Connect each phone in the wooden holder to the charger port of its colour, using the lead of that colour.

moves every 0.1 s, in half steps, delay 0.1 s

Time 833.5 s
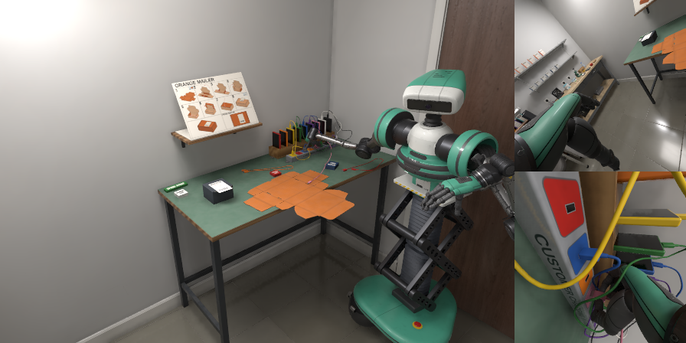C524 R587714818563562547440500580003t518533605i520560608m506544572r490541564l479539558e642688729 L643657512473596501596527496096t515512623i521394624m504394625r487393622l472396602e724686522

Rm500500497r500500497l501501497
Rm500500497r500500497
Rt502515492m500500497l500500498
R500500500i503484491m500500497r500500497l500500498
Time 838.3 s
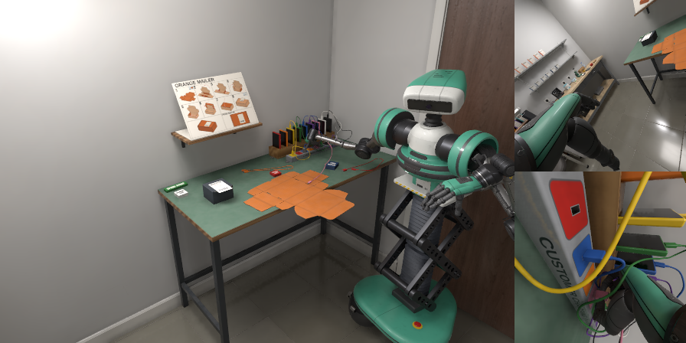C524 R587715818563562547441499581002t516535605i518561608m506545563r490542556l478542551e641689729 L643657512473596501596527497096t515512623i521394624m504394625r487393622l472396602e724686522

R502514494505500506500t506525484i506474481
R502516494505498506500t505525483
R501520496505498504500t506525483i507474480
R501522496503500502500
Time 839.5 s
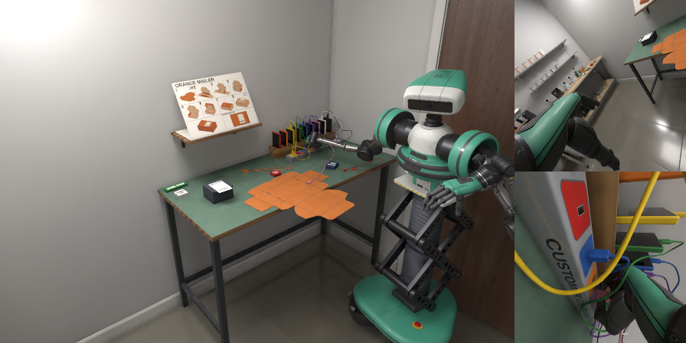C524 R587717817560562551442490581002t514536605i518562609m506545563r489543556l478542551e643691727 L643657512473596502596528497096t515512623i521394624m504394625r487393622l472396602e724686522

R500520497497498498500
R501522498
R501524498497502498500
R500526500497506498500
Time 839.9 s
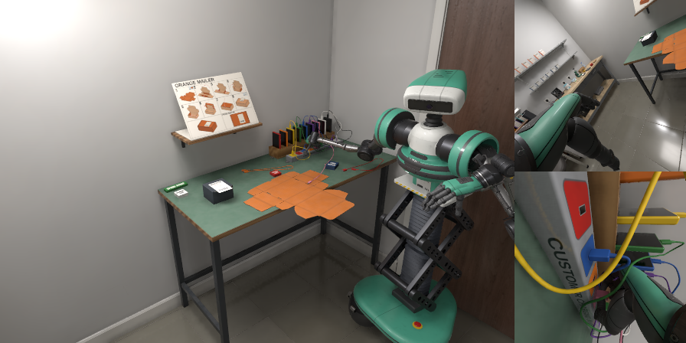C524 R587717817560562551442490581002t514537605i518562609m506545563r489543556l478542551e643691727 L643657512472596502596528497096t515512623i521394624m504394625r487393622l472396602e724686522

R500528500
R500530500497498498500
hold
R502530501
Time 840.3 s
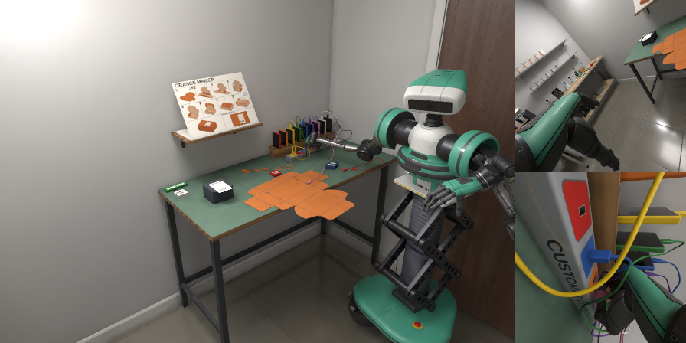C524 R587717817560562551442490581002t514537605i518562609m506545563r489543556l478542551e643691727 L643657511472596502596528497096t515512623i521394624m504394625r487393622l472396602e724686522

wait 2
R500522500t507522486i506475482m500500501l500500501
R500516500t505512493i503484490m500499505r500500503
R500506500t504499500i501497497m500499509r501498505l501498505
R500500500t503494502i499502499m500500508r501497508l501497507
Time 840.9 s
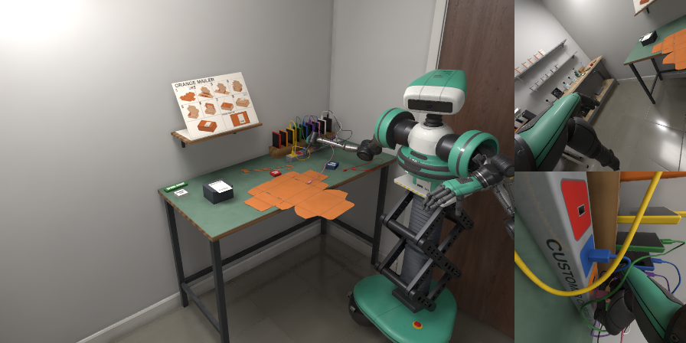C524 R588716817560562550442491581002t516536605i523561609m507544566r490542558l478541552e643691727 L643657512472596501596528497096t515512623i521394624m504394625r487393622l472396602e724686522

R500494500t502494501m500498506r500498508l501498506
R499486502t502494501i498502499m500499505r500499507
Rt501498500i498501499m499500505r500500505l500500502
R502494501m500501502
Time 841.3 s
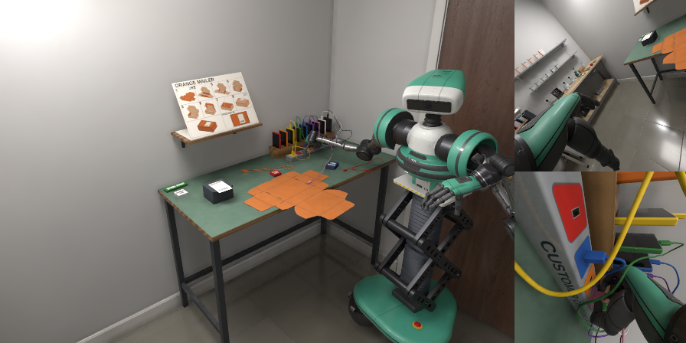C524 R587715817561562550442492581009t518529606i518564608m506543574r490540567l479539559e643690728 L643657512473596501596527497096t515512623i521394624m504394625r487393622l472396602e724686522

Rt499501500i499500500r500500501
Rt499505500i500495500r500500499
Rr500500498
Ri501495500
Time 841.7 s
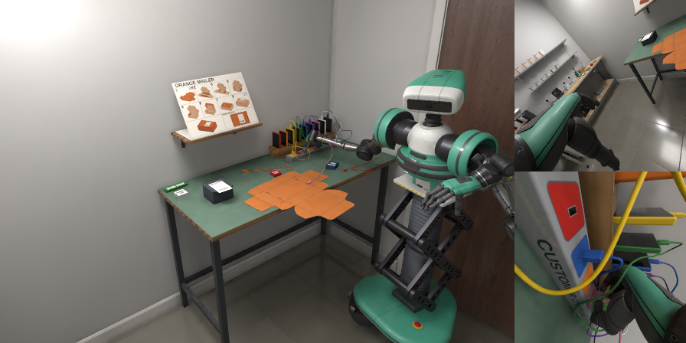C524 R587715818561562550442492581004t517533606i518561608m507543574r490540567l478539559e643690728 L643657512473596501596527497096t515512623i521394624m504394625r487393622l472396602e724686522

Rt500498500i500499500
Rt501506496i502492496m500500498r500500498l501500499
Rt502514492i503485491m500500497r500500497l501500497
Rt502519489i504481488m500500497
Rm500500497r500500497
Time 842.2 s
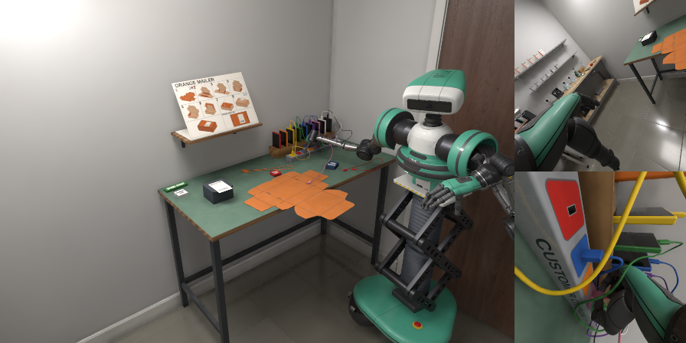C524 R587715818561562550442492581003t518534606i519560608m507543572r490540564l479539557e643690728 L643657512473596501596527496096t515512623i521394624m504394625r487393622l472396602e724686522

Rm500500497r500500497l501501498
Rt502519490m500500497l501501498
Rm500500497r500500497l500501498
Ri504480487m500500497r500500497l500500498
hold
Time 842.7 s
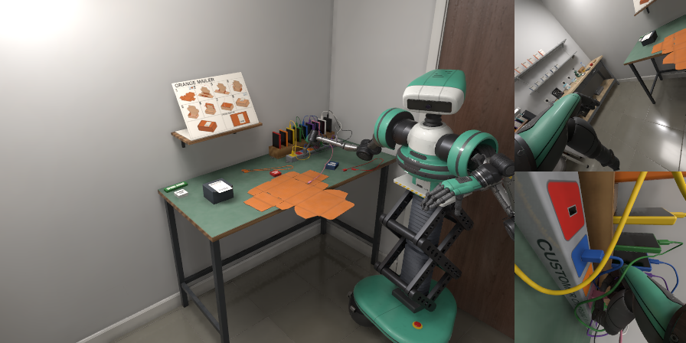C524 R587715818561562550442492581003t517534606i518561608m507544568r491540560l479540554e643690728 L643657512473596501596527497096t515512623i521394624m504394625r487393622l472396602e724686522

R502502501t504524484i506475482m500500497r500501497l500500498
R500506500t503525483i505474481m500500497
R500510500500498500500t504526482l500501498
R500512500500496500500i506474480m500501498r499501499
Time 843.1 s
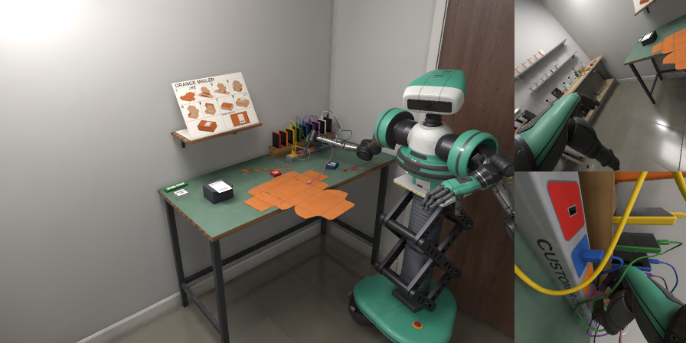C524 R587715818561562550441492581002t517535606i518561609m507544564r491541557l479540552e643690728 L643657512473596501596527497096t515512623i521394624m504394625r487393622l472396602e724686522

R502516501
R502518501498504499500
R502522501498506499500m500501500r500502499l500501500
R499524502497502500500
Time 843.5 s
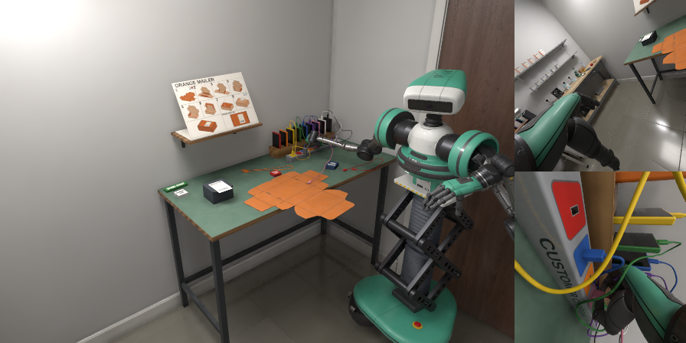C524 R587715817561561550442491581002t516536605i518561609m507545563r490542556l478541551e643690728 L643657512473596502596528497096t515512623i521394624m504394625r487393622l472396602e724686522

hold
R500522503
hold
hold
R500524503497496498500
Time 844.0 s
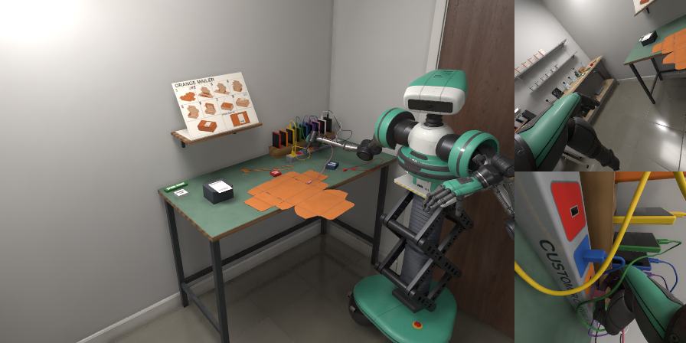C524 R587715817560562550442490581002t516536605i518561609m507545563r490543556l478542551e643691728 L643657511472596502596528497096t515512623i521394624m504394625r487393622l472396602e724686522

R500528503
R500530503497502498500
R500532503497508498500
R500532503497504498500
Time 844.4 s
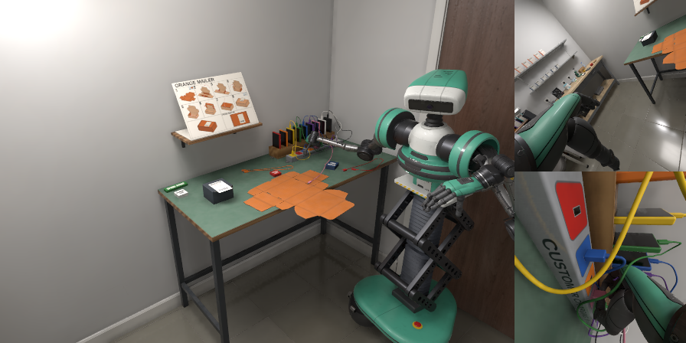C524 R587716817561561550443490581002t515536604i518562609m507545563r490543556l478542551e642691727 L643657511472596502596528497096t515512623i521394624m504394625r487393622l472396602e724686522

R500532503496498499500
hold
hold
Rt507523485
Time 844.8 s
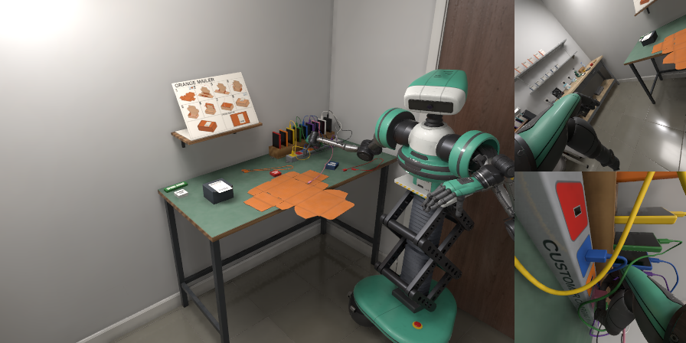C524 R587716817560562551442490581002t514536604i518562609m507545563r490543556l478542551e643691727 L643657511472596502596528497096t515512623i521394624m504394625r487393622l472396602e724686522

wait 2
R500524503t506521487i506474482
R500516503t506520488i506475483
R500506503t506519489i506476484
R500498503i505477484
R498492503t505518490i505477485
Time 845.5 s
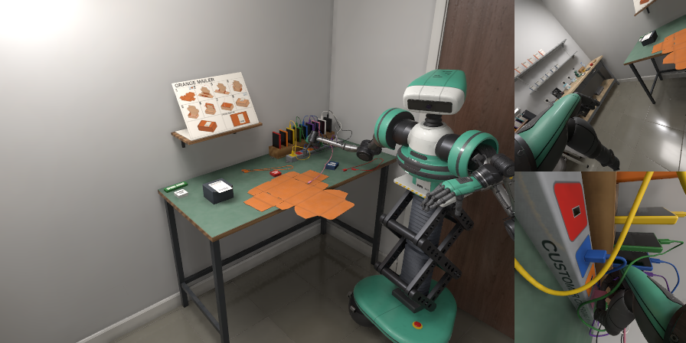C524 R587716817560562550442492581002t515536605i518561609m507545563r490543556l478542551e643691727 L643657512473596501596527497096t515512623i521394624m504394625r487393622l472396602e724686522

R499490502i505478485
hold
R499492502
hold
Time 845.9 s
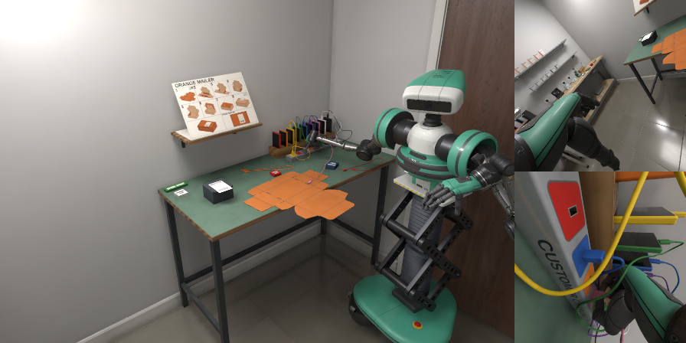C524 R587715818561562549442492581003t517535606i518560609m507545563r490543556l478542551e643691728 L643657512473596501596527497096t515512623i521394624m504394625r487393622l472396602e724686522

hold
R500496500i504479486
Rt502513493i503486490m500499502r500499502l500499501
R500498500t501500499i500499496m500498507r500499504l501497503
Rt500491501i499509498m500500508r500497507l501498507
Rt500488502i498511499m499499509r500498508
R498496499t499488502i498511500l500500504
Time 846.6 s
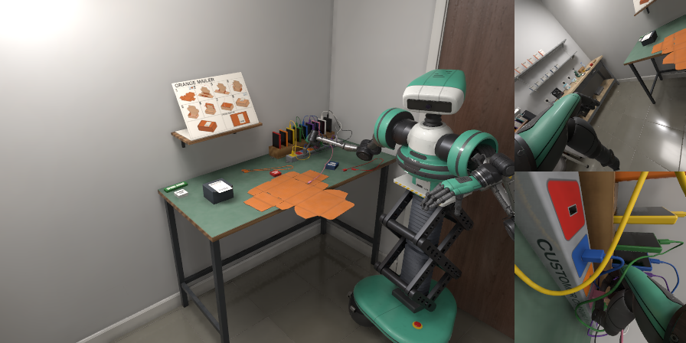C524 R587715818561562550442492581009t517530606i518564607m507544570r490541561l479539556e643690728 L643657512473596501596527496096t515512623i521394624m504394625r487393622l472396602e724686522

R492486494t499495500i499504500r500500502l500500502
R487470488t500503499i500497500r500500501
R482448474501500498500t501507498i501494499e497492508
R483430460502500494500t500502499i500499500l500500501e498490509
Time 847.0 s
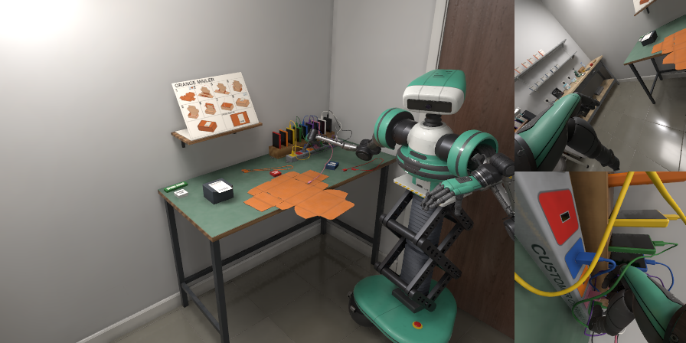C524 R585710816561562550442492581017t517524607i517569607m506543574r490540565l479539559e642690728 L643657512473596501596527496096t515512623i521394624m504394625r487393622l472396602e724686522

R493426440506498482500t500502499i500497499
R504432425510498470500t500508498i501492497m501500498r500501498l500500498
R509450409511498466500t500500501i500500501m500501500r500500501l501500500
R506464399509500472500t501504499i501495499m500501499r500500499l501500499
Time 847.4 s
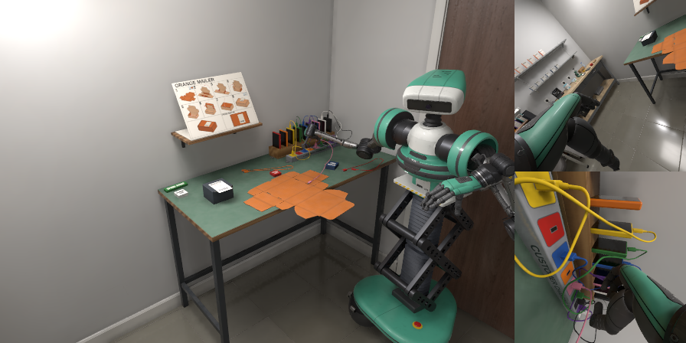C524 R585695802568550554440496580008t517530605i518564606m506543573r490540565l478539558e644689729 L643657512473596501596527497096t515512623i521394624m504394625r487393622l472396602e724686522

R495476391500498487500t500496501i499504502m500500502r500500501l500500501
R480484387491494506500t500497501m500500501l500500501e492512487
R454492395479488522500e476514479
R431500405469484532500e459518472
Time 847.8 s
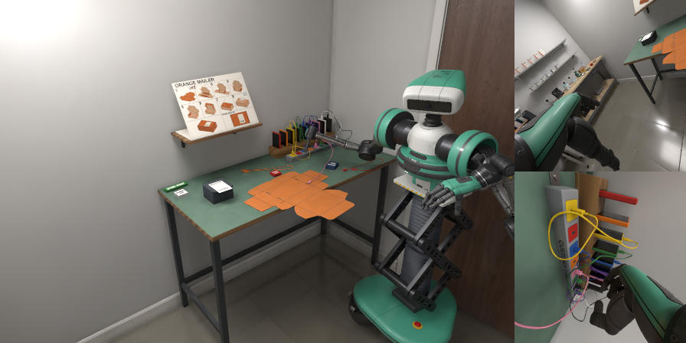C524 R582690780567548556436500577012t517528606i517566607m506543574r490540566l479539559e643692726 L643657512473596501596527497096t515512623i521394624m504394625r487393622l472396602e724686522

R419502409464480538500e450522463
R417504410462480541500e453524460
R420502410460482540500
R424504408458484539500
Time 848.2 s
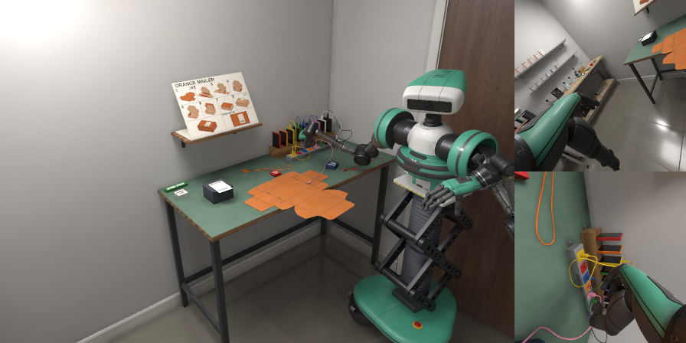C524 R564692760543577548426499567013t517527607i517567608m506544574r490540566l479539560e633696718 L643657512473596501596527496096t515512623i521394624m504394625r487393622l472396602e723686522

R425504406458484539500
R428506406458484536500
R429506404456486535500
R432506404455488534500
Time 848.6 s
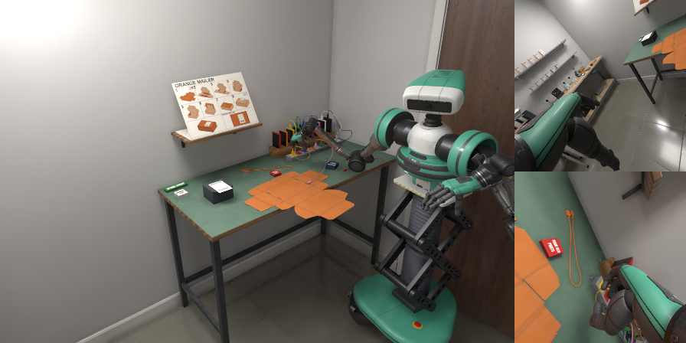C524 R548694739515596525419498559013t517527607i517567608m506544574r490540566l479539560e624700706 L643657512473596501596527497096t515512623i521394624m504394625r487393622l472396602e724686522

R436508402453488532500
R440508400453488530500
R443508400450488527500
R445510404451490526500
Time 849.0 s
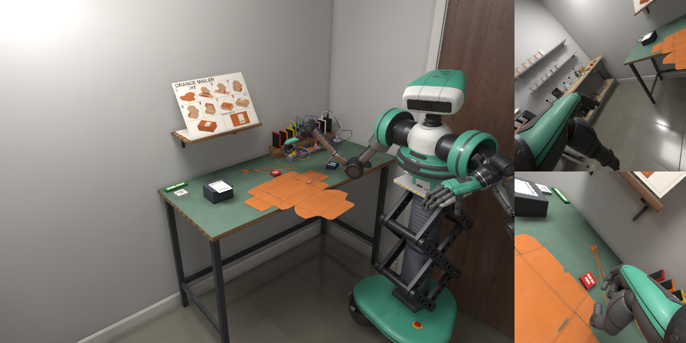C524 R533696717493599491415498552013t517527607i517567608m506544574r490540566l479539560e619703691 L643657512473596501596527497096t515512623i521394624m504394625r487393622l472396602e724686522

R456508422462492521500
R469506444474494515500
R485502474486496509500
R496502492
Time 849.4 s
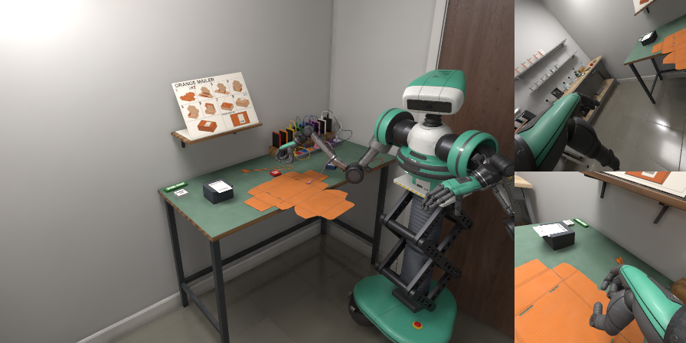C524 R524697701481592466412500547013t517527607i517567608m506544574r490540566l479539560e618704683 L643657512473596501596527497096t515512623i521394624m504394625r487393622l472396602e724686522

hold
hold
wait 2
B499502498
B494508494
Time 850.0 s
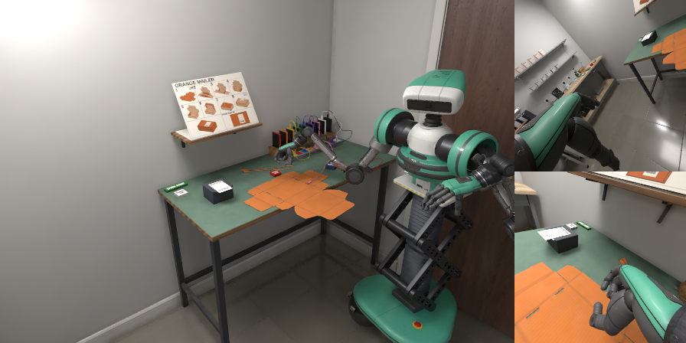C524 R524697701480592465412499547013t517527607i517567608m506544574r490540566l479539560e618704682 L643657512473596501596527496096t515512623i521394624m504394625r487393622l472396602e724686521

B488517487
B483526480
B479532475
B476536472
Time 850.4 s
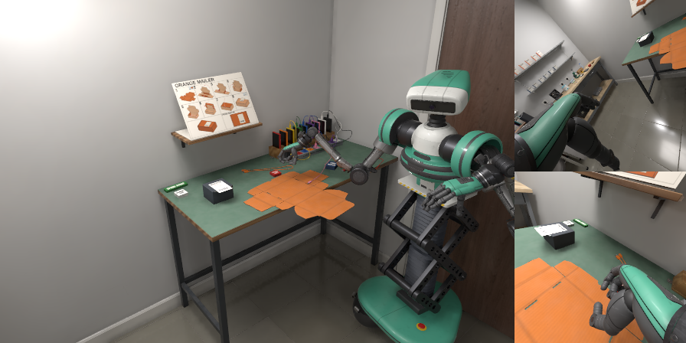C524 R535698703479592466414499551013t517527607i517567608m506544574r490540566l479539560e631704680 L645657510473596502596527492096t515512623i521394624m504394625r487393622l472396602e728686514

B474538470
B475537471
B478533474
B482528478
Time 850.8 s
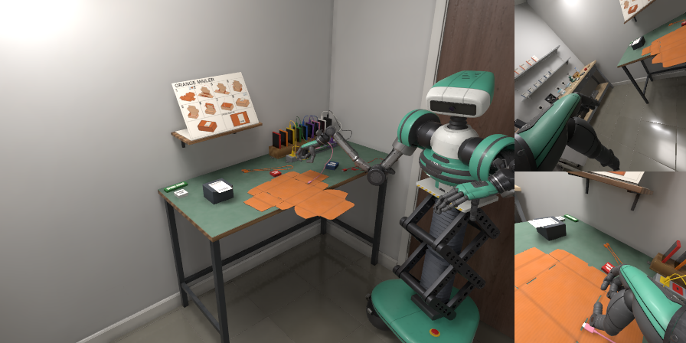C524 R559697706476591468419499558013t517527607i517567608m506544574r490540566l479539560e652704675 L653657504473596505595528484096t515512623i521394624m504394625r487393622l472396602e734686502

B486521483
B492512490
hold
hold
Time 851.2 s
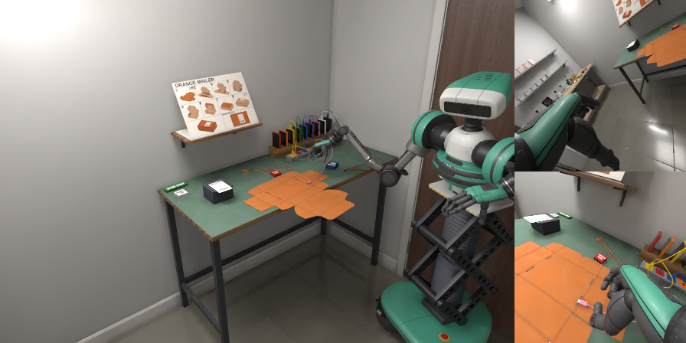C524 R571696706474592469421499561013t517527607i517567608m506544574r490540566l479539560e659704673 L655657500473596506594528480096t515512623i521394624m504394625r487393622l472396602e736686496

R495504504
hold
hold
hold
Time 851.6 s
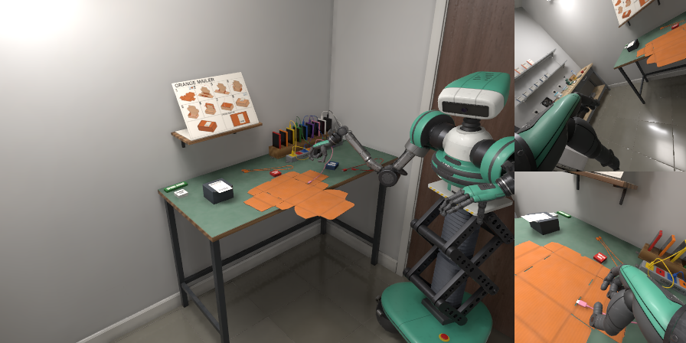C524 R570697707475592469421499561013t517527607i517567608m506544574r490540566l479539560e659704673 L654657501473596506594527480096t515512623i521394624m504394625r487393622l472396602e736686497

hold
hold
R496520505
R496540509
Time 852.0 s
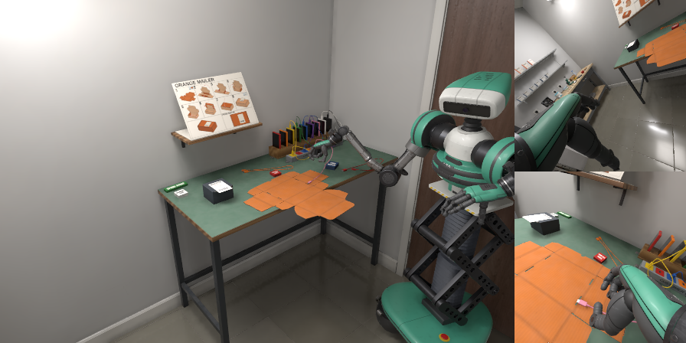C524 R570697707475592469421499561013t517527607i517567608m506544574r490540566l479539560e660705673 L655657501473596506594527480096t515512623i521394624m504394625r487393622l472396602e736686497

R493560512
R491568516
R491570516498500499500
R494566515e522508507
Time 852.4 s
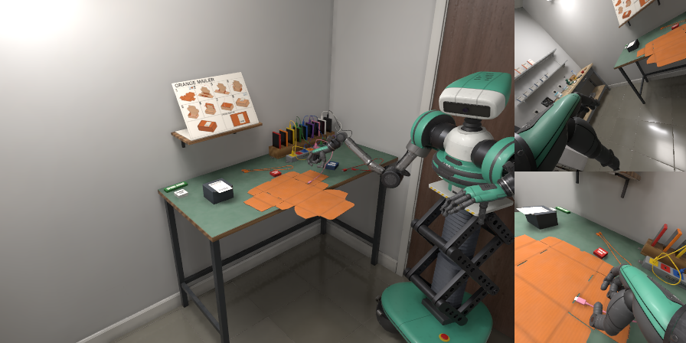C524 R568710710475592468421499561013t517527607i517567608m506544574r490540566l479539560e663707672 L655657501473596506594527480096t515512623i521394624m504394625r487393622l472396602e736686497

R496550512e524506515
R497530508e520504517
R498512503500502500500e510502510
R500504500
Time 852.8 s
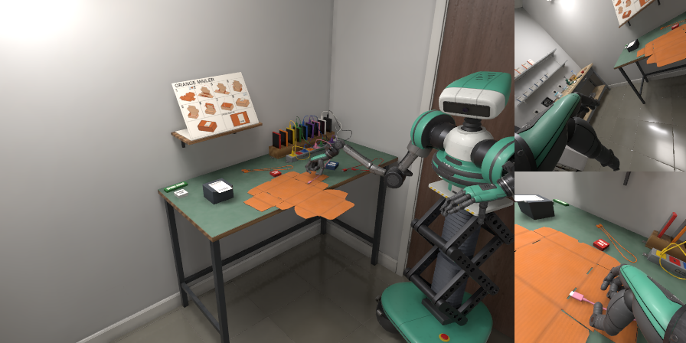C524 R567720712475591468421500561013t517527607i517567608m506544574r490540566l479539560e667707675 L655657501473596506594527480096t515512623i521394624m504394625r487393622l472396602e736686497

hold
hold
R487500480
R476502462499502502500
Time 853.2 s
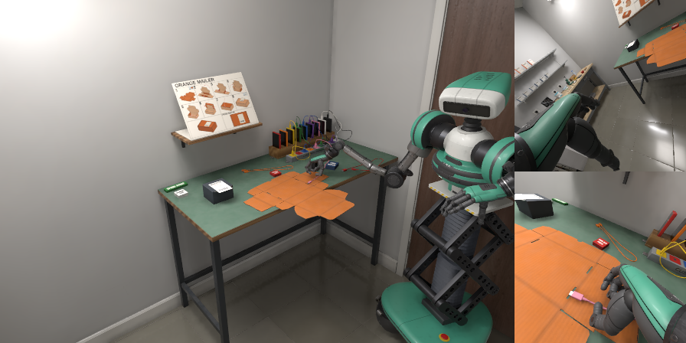C524 R567720712475591468421500562013t517527607i517567608m506544574r490540566l479539560e667708674 L655657501473596506594527480096t515512623i521394624m504394625r487393622l472396602e736686497

R472510454e498502489
R477518460502502501500e508504503
R487526478e511504506
R495526494
